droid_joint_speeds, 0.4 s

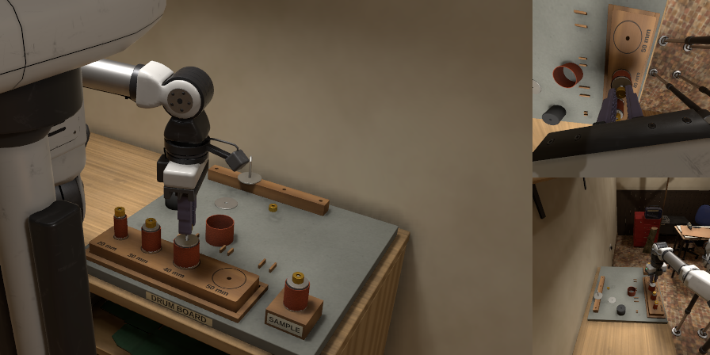R joints -69 101 84 143 79 85 -4, 533 -17 932, 1 0 -100, -93 -36 -1, 17. Torso joints 628. Base. Camera -163 -486 1455, 80 38 -46, 46 -89 7

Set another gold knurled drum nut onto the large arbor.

[-0.01, 0.15, 0.07, 0.01, -0.05, -0.16, -1.63, 0.90, 0.000, 0.000, 0.000, 0.000]
